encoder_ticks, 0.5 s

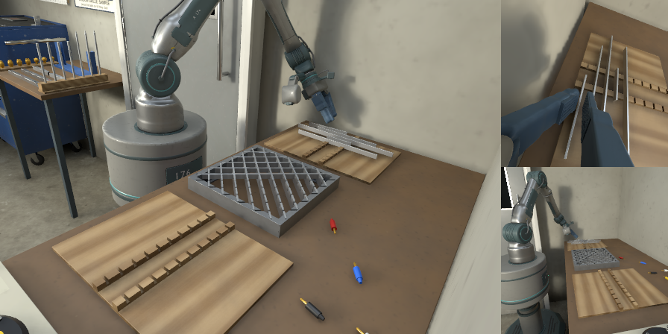R joints -65 31 114 -73 37 -58, 398 456 879, 66 4 -75, 8 -100 1, 11. Torso joints 96. Base. Camera 954 -575 1273, -59 66 -47, 72 69 6
1304,2395,3349,1216,2474,1394,11,96,0,0,2048

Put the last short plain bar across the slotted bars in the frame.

1302,2422,3359,1157,2468,1468,11,96,0,0,2048
